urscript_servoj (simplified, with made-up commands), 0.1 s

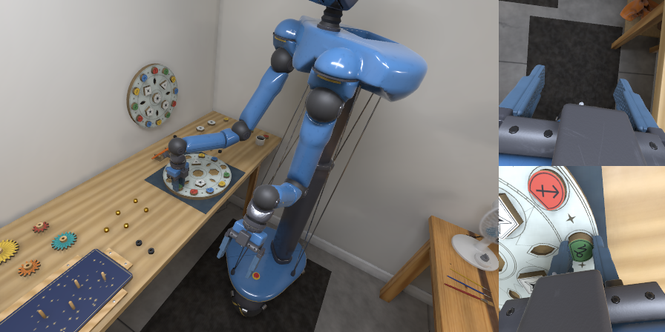R joints -24 23 73 0 -95 -116, 532 -15 39, 0 0 -100, 64 77 0, 29. L joints 44 -7 133 -1 -94 1, 356 487 187, 36 38 -85, 72 -70 0, 94. Torso joints 774. Base. Camera 499 886 880, -24 -76 -61, -97 19 15
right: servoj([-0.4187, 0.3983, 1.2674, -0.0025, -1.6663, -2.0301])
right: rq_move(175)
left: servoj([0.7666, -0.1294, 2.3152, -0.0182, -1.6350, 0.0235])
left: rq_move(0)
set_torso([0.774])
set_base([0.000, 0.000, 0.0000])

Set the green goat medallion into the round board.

right: servoj([-0.4185, 0.3989, 1.2535, -0.0025, -1.6522, -2.0310])
right: rq_move(208)
set_base([0.000, 0.000, 0.0005])
